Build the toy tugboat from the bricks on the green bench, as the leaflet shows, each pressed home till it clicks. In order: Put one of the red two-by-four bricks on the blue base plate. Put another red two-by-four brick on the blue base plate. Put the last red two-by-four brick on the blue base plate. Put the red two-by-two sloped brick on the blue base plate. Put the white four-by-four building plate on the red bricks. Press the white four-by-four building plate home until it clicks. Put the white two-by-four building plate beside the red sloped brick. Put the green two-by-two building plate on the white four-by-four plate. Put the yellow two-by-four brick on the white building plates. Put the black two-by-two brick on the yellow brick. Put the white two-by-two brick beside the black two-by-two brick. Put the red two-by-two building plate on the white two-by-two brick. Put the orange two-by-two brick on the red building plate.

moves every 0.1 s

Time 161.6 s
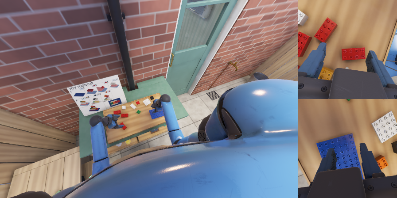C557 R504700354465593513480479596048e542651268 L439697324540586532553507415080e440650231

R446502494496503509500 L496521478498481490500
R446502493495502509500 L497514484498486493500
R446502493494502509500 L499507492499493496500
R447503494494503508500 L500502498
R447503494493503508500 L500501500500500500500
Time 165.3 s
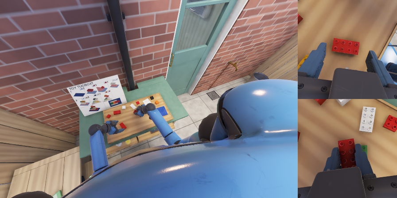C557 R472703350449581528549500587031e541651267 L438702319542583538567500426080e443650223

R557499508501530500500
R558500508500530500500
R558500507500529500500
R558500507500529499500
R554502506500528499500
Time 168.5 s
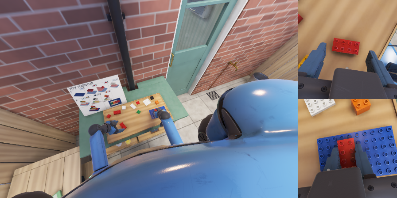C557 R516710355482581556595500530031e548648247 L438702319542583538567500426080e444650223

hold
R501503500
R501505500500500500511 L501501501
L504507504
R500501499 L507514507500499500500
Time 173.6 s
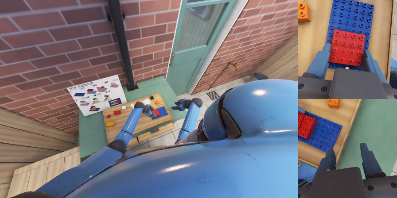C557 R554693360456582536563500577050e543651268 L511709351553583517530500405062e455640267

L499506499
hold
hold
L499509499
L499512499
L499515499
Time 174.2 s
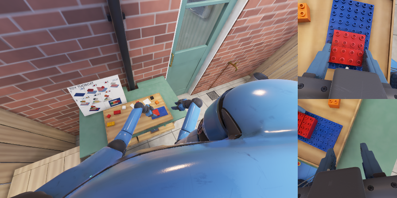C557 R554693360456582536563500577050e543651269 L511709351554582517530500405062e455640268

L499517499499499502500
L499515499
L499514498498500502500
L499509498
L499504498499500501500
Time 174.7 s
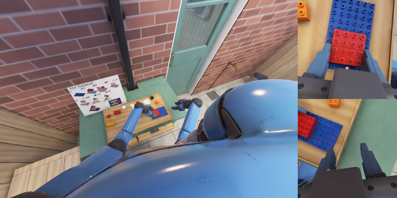C557 R554693360455582536563500577050e543651269 L511710351554582518531500405062e455640269

L499503498
hold
hold
L499501499
L499500499499500501512
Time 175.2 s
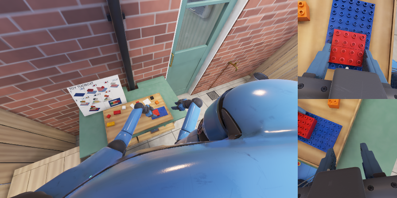C557 R554693360455582536563500577050e543651268 L511710351554583517531500405062e455640267

hold
hold
hold
L500497500
L497489499
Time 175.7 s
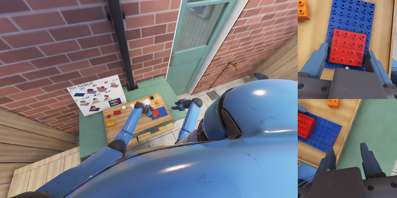C557 R554693360455582536563500577050e543651268 L511710350553583517531500405074e455640267

L492481499500498500505
L476481501500489500500
L460486501501480499500
L450493500501475499500
L446497501500474499500
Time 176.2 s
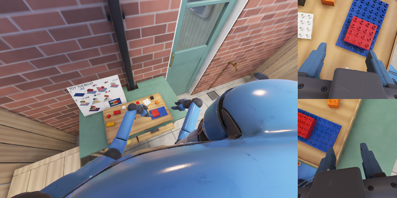C557 R554693360455582536563500577050e543651268 L495702350547583530554500416079e448646255

L446500501500473500500
L446501501501473500500
L446501501501473500500
L446501500500473500500
L445501500500474500500
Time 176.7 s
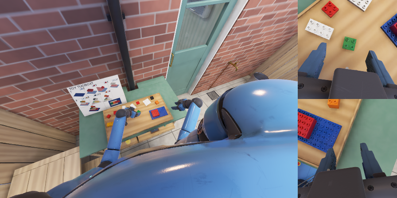C557 R554693360455582536563500577050e543651268 L465702351527582550588500453079e443649242

L444501499501474500500
L444500499501473500500
L445501499501473501500
L448500499501475501500
L453501498500477501500
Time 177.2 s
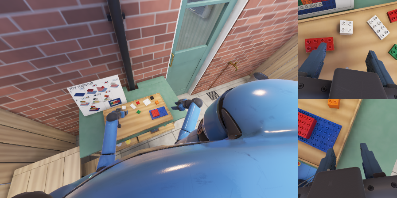C557 R554693360455582536563500577050e543651268 L436702351501581558600500499079e441650237

L464501499500482500500
L475500499501488500500
L486500499500493501500
L494500499500497501500
hold
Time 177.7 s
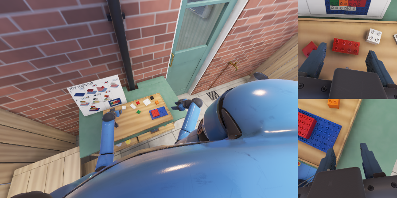C557 R554693360456582536563500577050e543651268 L423702351489581558598500520079e440650237

hold
hold
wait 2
L499508507
L498516513
L497519514
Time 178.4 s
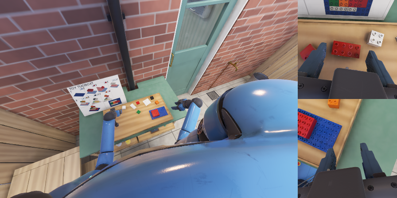C557 R554693360456582536563500577050e543651268 L423706354488581558598500520079e440650241

L497519511
L498513506
L500505502
L500501500
hold
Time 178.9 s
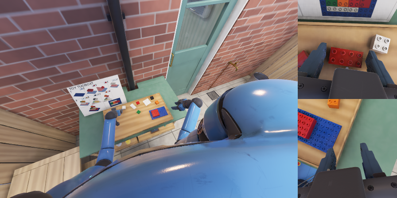C557 R554693360456582536563500577050e543651268 L422711357488581558598500520079e439649245

hold
L500500500500500500460
L500500500500500500460
L500500500500500500460
hold
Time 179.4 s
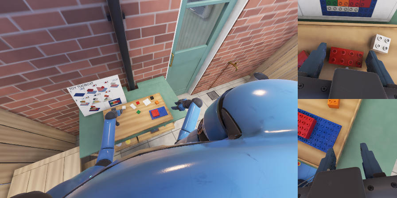C557 R554693360456582536563500577050e543651268 L422712357488581558598500520078e439649245

L500499499500500500460
L500499499500500500460
L500498500500500500490
L501487501500500500490
L504476501500501500490
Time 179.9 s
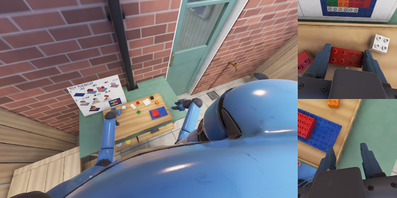C557 R554693360456582536563500577050e543651268 L422709357488581558598500520062e439649244

L518474501500507500500
L534478501500514500500
L545487502500518500500
L550496502500519500500
L551500502500520499500
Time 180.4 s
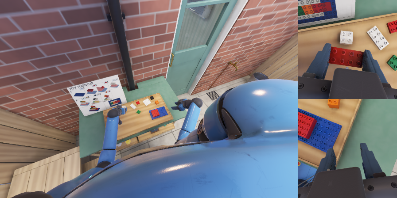C557 R554693360456582536563500577050e543651268 L441700357502581559600501495062e441649243

L551500502500520499500
L550500501500519500500
L551500501500519500500
L551500501500520499500
L551499501500520499500
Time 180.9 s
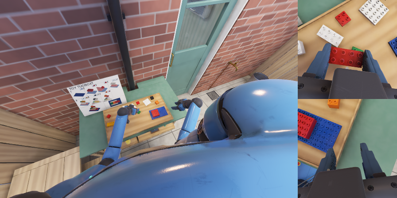C557 R554693360456582536563500577050e543651268 L469700358524581554591500459062e444648247

L550499501500519500500
L550500500499519500500
L550500500500520499500
L549499500500520499500
L549499499500519500500
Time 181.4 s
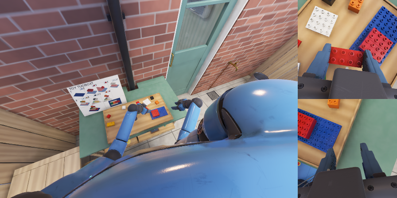C557 R554693360456582536563500577050e543651268 L497700358542581541570500429062e450645257

L549499499500519500500
L549500499500519500500
L548500500500519500500
L543504499500518500500
L536510498499516499500
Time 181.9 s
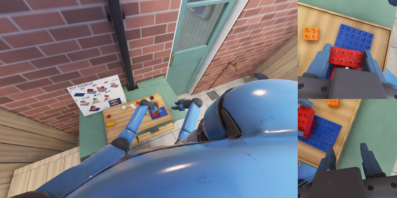C557 R554693360456582536563500577050e543651268 L523701357553581524540500409062e460637271

L519514498500510499500
L503515498500505500500
L497511498
L497505499
hold
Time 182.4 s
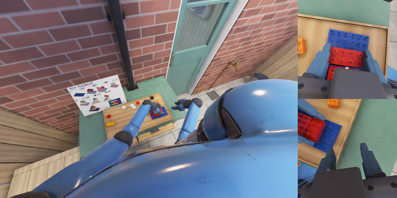C557 R554693360456582536563500577050e543651268 L527707356556581518531500405062e464633277

hold
hold
hold
hold
hold
L499501499
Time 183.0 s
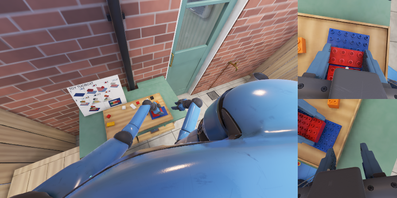C557 R554693360455582536563500577050e543651268 L527708356556581518531500405062e464633277

L498502498
L498502498
L499501499
L499502500
L499503500
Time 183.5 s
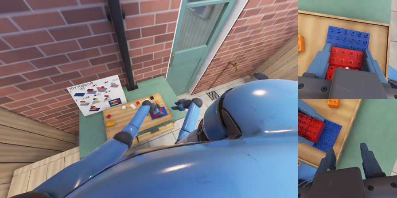C557 R554693360455582536563500577050e543651268 L526709355556581518531500405062e463633276

L500504500
L500506500
hold
L500506499
L500506499500501501500
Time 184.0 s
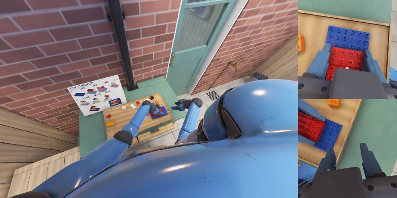C557 R554693360456582536563500577050e543651268 L527709356556580518531500405062e464633278

hold
hold
L500509499
L500512499499500501500
L500515499
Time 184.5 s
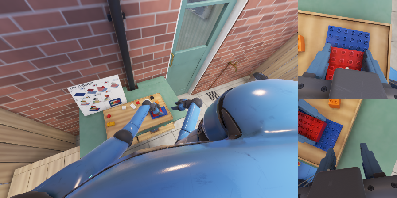C557 R554693360456582536563500577050e544651269 L527710357557580518531500405062e464632279

L500517499499500502500
L500515499
L500514499
L500508499
L500503499500500501500
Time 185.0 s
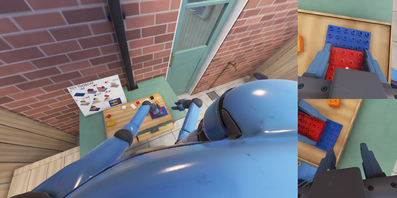C557 R554693360456582536563500577050e543651268 L527711356556581518531500405063e464631280

hold
L500502499
hold
hold
hold
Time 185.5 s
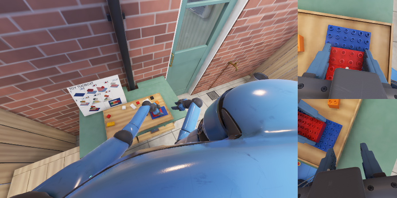C557 R554693360456582536563500577050e543651268 L527711356556581518531500405063e464632278

hold
L500501499
L500500499500500501512
hold
hold
hold
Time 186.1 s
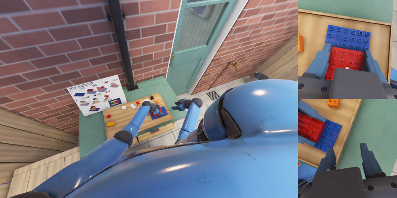C557 R554693360455582536563500577050e543651268 L527711356556581518531500405067e464632277

hold
hold
L499498500
L496488498
R498500499500500500497 L490478496500499500475
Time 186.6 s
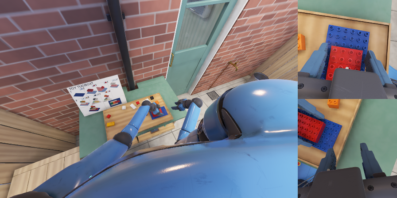C557 R554693360455582536563500577050e543651267 L525707355556581518531500405075e463634275

R488500498 L474478491500494500500
R475501497500499500500 L459483486500489500500
R462502495500498500500 L450489482500487500500
R453502493501497500500 L447494481500486500500
R449502493 L447496482500486500500
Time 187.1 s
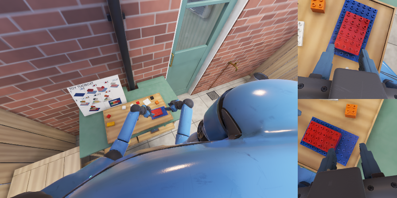C557 R536694358455582535561500579047e541650262 L502700347550581530551500414050e451646255

R448503494500498501500 L447497482500486500500
R448503494500497501500 L447497482499486500500
R448503494501497501500 L447497482499486500500
R448503494501497501500 L447496482500485500500
R448503493 L447497481500485500500
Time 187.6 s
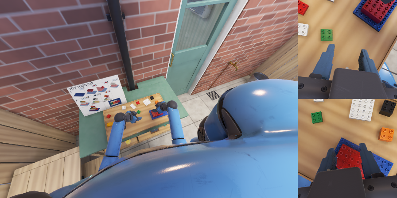C557 R507696355453582533557500582047e543650256 L472698337541581542572500430050e442650235

R447502493500498501500 L446497481500486501500
R447503494500497501500 L446496482500486501500
R448503495500497501500 L446497482500486500500
R448503494500497501500 L446497482500486500500
R447503494500497501500 L446497481500486501500
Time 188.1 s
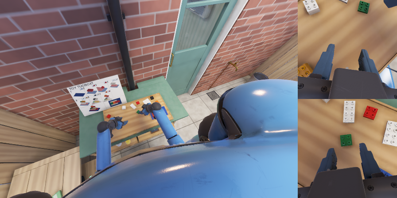C557 R481698352451581531554500584047e544650261 L446696328530581550586500449050e443650220

R447503494 L446496481499485501500
R447502494500498501500 L445496481499485500500
R447502494500497501500 L445497481500486500500
R448502494500497501500 L448497482500486501500
R448503494501497500500 L453497484500487501500
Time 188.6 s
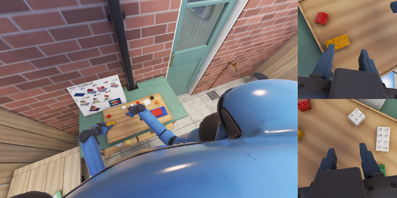C557 R449700348449581529549500587047e536650272 L415693317515582556597500475050e448650217

R447503494501497500500 L462498486499490501500
R447502494500497501500 L472499490499493501500
R448502494 L484499495500496501500
R448502495500498501500
R451502495500497501500
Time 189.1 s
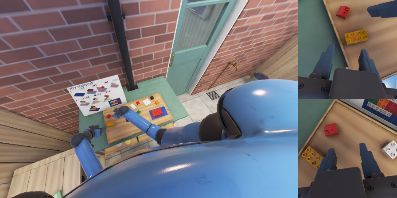C557 R421702345447580527545500589047e519646283 L405693314509582557599500484050e449650218

R456502495
R466501496500498500500
R477500497
R488500499
R495500499
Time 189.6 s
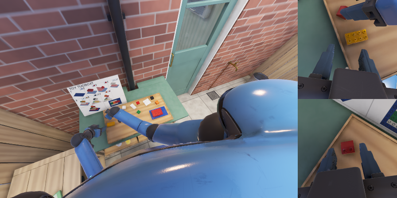C557 R407703344446580526543500590047e506640288 L405693314509582557599500484050e449650218

hold
hold
hold
hold
hold
R494507503
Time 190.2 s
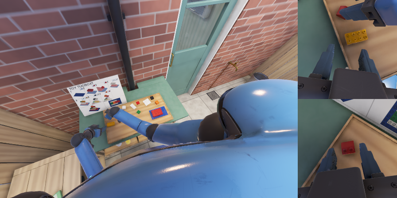C557 R407703344446580526543500590047e505640288 L405693314509582557599500484050e449650218

R488515505
R487519505
R489519504
R494513503
R499506501500500500460
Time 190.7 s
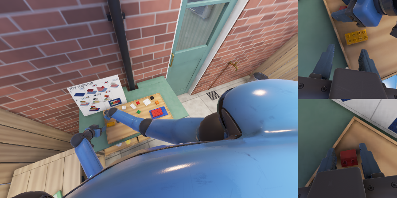C557 R401712346446580526543500590047e496633293 L405693314509582557599500484050e449650218

R501501500500501500460
R501499500500501500460
R500499500
hold
R499500500500499500467
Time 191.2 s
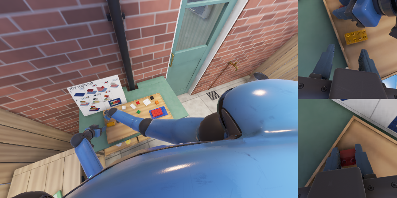C557 R401712346446580526544500590031e495632294 L404693314509582557599500484050e449650218

R500498500
R501487500
R505476500500502500500
R521475503500511500500
R538479507500521500500
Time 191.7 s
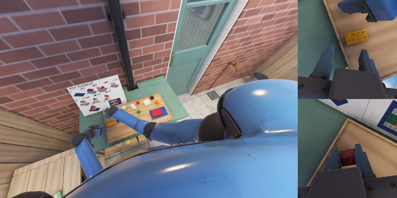C557 R407703347449580532553500585031e502637290 L405693314509582557599500484050e449650218

R550488509500527500500
R556496510501529500500
R558500510501529500500
R558501509500529500500
R558501509500529500500
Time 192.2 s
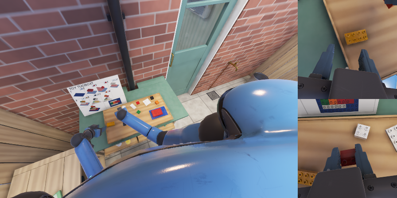C557 R437700352472580553589501546031e520647279 L404693314509582557599500484050e449650218

R559501509500529500500
R560500508500530499500
R560500507500530499500
R560500507501529499500
R560501507501529499500
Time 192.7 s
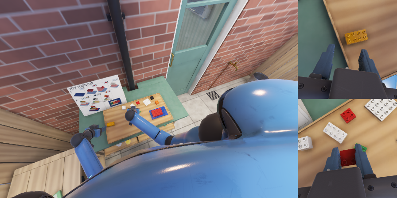C557 R470700356504580560600500493031e531650274 L404693314509582557599500484050e449650218

R560501506500529499500
R560501505500530500500
R560501505500530500500
R559500504500529499500
R559500504500529499500
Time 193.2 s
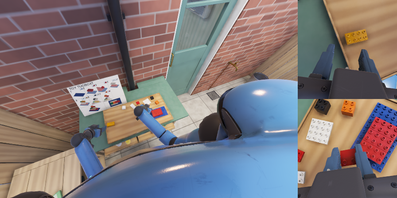C557 R502700358534580549582500442031e537650271 L404693314509582557599500484050e449650218

R558500504500529499500
R558500503500529499500
R557501502500529499500
R552505502500527499500
R543510501500524500500
